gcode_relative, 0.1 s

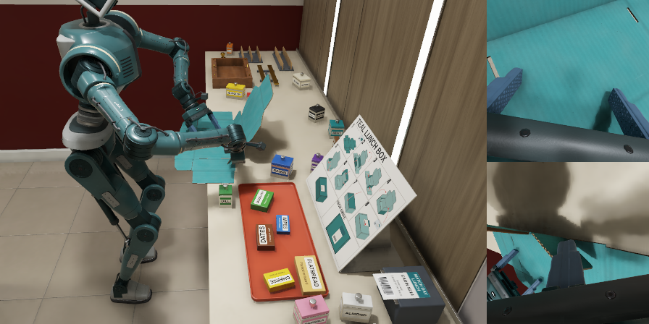R 515 -212 881, 11 64 -76, 5 -77 -64, 0. L 407 23 838, 53 -45 -72, -65 -76 0, 110. Base. Camera 424 -1437 1678, 7 83 -56, 100 -7 2

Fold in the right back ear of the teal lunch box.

T1 G91 G1 X-7.3 Y8.5 Z4.4 A-1.1 B-2.4 C-0.1 S0.3
T2 G91 G1 X0.0 Y0.0 Z0.0 A0.0 B0.0 C0.0 S110.0
